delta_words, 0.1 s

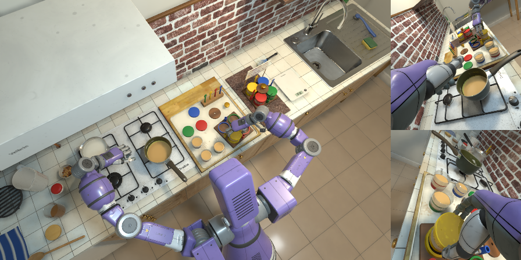R 246 1289 536, 0 100 0, -99 0 -13, 66, tips 15 7 124, 24 89 125, 6 88 125, -10 43 56. L -345 1110 312, 8 100 5, -66 9 -75, 0, tips 65 -95 80, 23 -80 105, 5 -84 111, -13 -79 106. Base. Camera 1411, 1 92 40, 100 -1 0

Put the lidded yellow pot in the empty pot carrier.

R left 1 away 1 ccw 1 close 15t503546488i498475498m500477495r500500500 L right 0t500500500i500499500m500499500r500500500 B500500500
